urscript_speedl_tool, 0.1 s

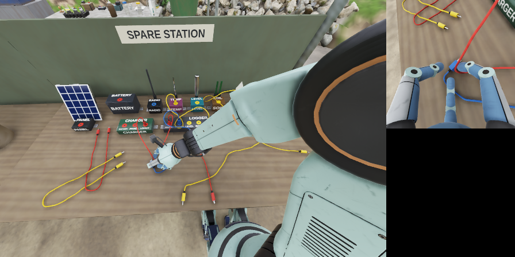R -161 530 203, -70 71 0, 55 54 64, 32, tips 0 -24 147, 21 12 146, -21 12 147. Base. Head -3 54. Camera 581, 0 81 58, 100 0 0

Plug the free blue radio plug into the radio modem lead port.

speedl(in_tool([0.007, -0.004, 0.009, 0.07, -0.32, -1.24]), a=5)
rq_move(197)
set_thumb([0.000, 0.000, 0.000])
set_index([0.000, 0.000, 0.000])
set_middle([0.000, 0.000, 0.000])
set_base([0.000, 0.000, 0.00])
set_head([0.00, 0.00])
